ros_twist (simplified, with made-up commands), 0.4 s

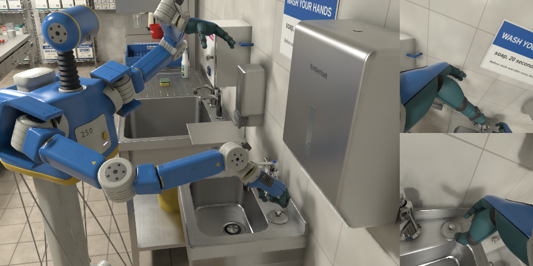R 775 37 1052, 3 37 -93, 100 -8 0, 28, tips 16 17 124, 15 76 125, 6 44 74. L 488 263 1463, 72 -46 -51, -51 -86 5, 96, tips 15 12 123, 21 -106 124, 4 -106 125. Base. Camera 959 -894 1734, -38 82 -44, 91 42 0

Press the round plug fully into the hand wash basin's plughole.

right_twist: {linear: {x: 0.021, y: 0.050, z: -0.090}, angular: {x: 0.00, y: 0.00, z: 0.00}}
right_gripper: {position: 0.017}
right_thumb: {thumb_x: 0.000, thumb_y: 0.010, thumb_z: -0.001}
right_index: {index_x: 0.001, index_y: -0.013, index_z: -0.001}
right_middle: {middle_x: 0.000, middle_y: 0.000, middle_z: 0.000}
left_twist: {linear: {x: 0.000, y: 0.000, z: 0.000}, angular: {x: 0.00, y: 0.00, z: 0.00}}
left_gripper: {position: 0.096}
left_thumb: {thumb_x: 0.000, thumb_y: 0.000, thumb_z: 0.000}
left_index: {index_x: 0.000, index_y: 0.000, index_z: 0.000}
left_middle: {middle_x: 0.000, middle_y: 0.000, middle_z: 0.000}
cmd_vel: {linear: {x: 0.000, y: 0.000}, angular: {z: 0.000}}
